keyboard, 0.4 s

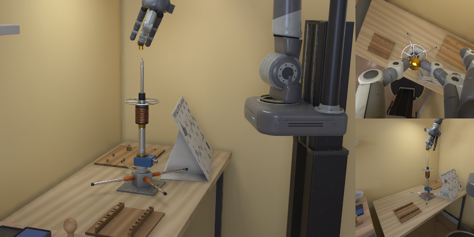R -124 107 1719, -36 93 -8, -11 5 99, 19, tips 0 -22 175, 30 96 176, 0 20 177, -30 94 176. Base. Camera 656, 0 22 98, 100 -2 0

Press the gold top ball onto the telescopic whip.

> d4 f20 s6 q1 x15
